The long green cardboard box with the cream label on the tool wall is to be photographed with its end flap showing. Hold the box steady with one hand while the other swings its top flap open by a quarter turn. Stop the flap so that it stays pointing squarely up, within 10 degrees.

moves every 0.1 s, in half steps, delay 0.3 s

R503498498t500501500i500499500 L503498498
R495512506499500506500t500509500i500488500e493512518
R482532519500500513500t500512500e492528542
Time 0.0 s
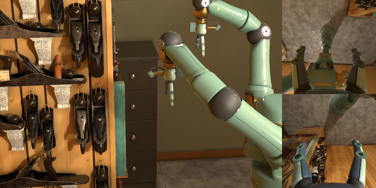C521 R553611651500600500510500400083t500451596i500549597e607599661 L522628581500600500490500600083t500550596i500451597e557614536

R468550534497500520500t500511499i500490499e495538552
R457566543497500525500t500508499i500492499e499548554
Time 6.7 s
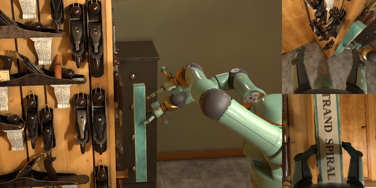C521 R502693677414551491510501401030t500480595i500521596e598653692 L512643632430554547553494585083t500550596i500451597e553620548

R520498457 L487512515505508516500e494514512
R511498474 L493506508504506509500
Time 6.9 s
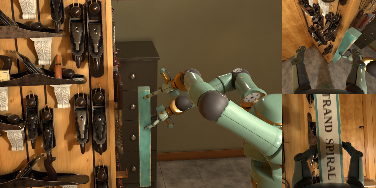C521 R506693669414550491510500401030t500481595i500521596e600653692 L511645637428546553558497582083t500550596i500451597e552622550

R507498490t500535476i500454453
hold
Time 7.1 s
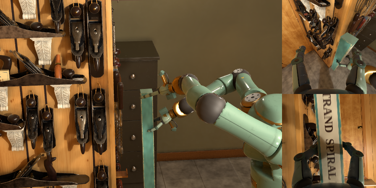C521 R508693663414550491510500401030t500481594i500522596e600653692 L509647639428540557561499579083t500550596i500451597e551625552

hold
hold
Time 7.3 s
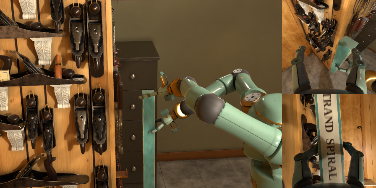C521 R509693661414550491510500401030t500482594i500522596e600653692 L508648640428537559563500578083t500550596i500451597e551625553

hold
R500498497 L504498495
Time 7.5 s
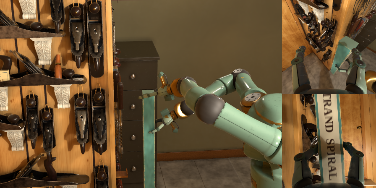C521 R509693661414550491510500401030t500482594i500522596e600653692 L508648640428537559563500578083t500550596i500451597e551625553

R500500497 L507496492
hold
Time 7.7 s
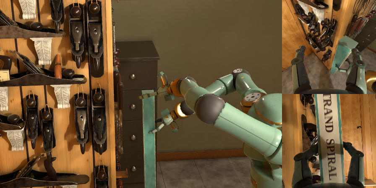C521 R509693661414550491510500401030t500482594i500522596e600653692 L508648640428537559563500578083t500550596i500451597e551625553

hold
hold
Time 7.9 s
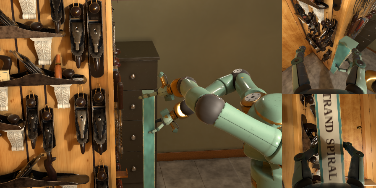C521 R508693661414550491510500401030t500482594i500522596e600653692 L508648640428537558563500578083t500550596i500451597e551625552

L492524506498500501500
L480546513
